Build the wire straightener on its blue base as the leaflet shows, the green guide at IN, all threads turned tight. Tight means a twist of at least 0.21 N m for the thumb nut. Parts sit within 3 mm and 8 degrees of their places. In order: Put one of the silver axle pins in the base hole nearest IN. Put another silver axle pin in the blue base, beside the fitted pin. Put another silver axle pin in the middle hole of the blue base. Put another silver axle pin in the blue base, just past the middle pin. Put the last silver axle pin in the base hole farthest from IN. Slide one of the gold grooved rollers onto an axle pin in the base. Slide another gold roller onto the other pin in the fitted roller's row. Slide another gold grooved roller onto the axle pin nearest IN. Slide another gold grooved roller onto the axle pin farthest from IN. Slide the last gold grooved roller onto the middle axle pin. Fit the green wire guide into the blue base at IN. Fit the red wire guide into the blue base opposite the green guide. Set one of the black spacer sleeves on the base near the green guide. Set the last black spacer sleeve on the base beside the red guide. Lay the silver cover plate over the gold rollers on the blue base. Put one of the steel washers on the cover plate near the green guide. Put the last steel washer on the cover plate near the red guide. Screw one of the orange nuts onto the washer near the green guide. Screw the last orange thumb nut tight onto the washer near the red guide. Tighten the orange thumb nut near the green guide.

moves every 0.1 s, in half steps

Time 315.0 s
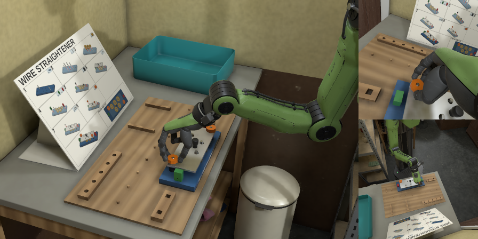C534 R501687481487597477412500548021t507529623i526564626m504566625r490543556e599663492

R501496503t501497500i500503500m499503500
R502494501t501497499i500503499m499504500
R502488501500500500500t504488500i499513499m500512500r500498504
R504468500503498499500t505482501i499519500m502518501r500497506
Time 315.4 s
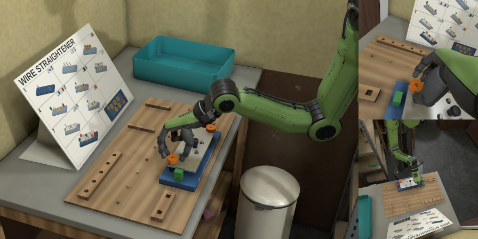C534 R501685481487597478413500549038t510521623i526573625m503574625r490541558e599663492

R509442499506494500500t505485501i498515500m502513500r500497507
R516422498514486501500t503492501m502506500r500499506
R522414498521478502500
R523412496525474503500t501500500
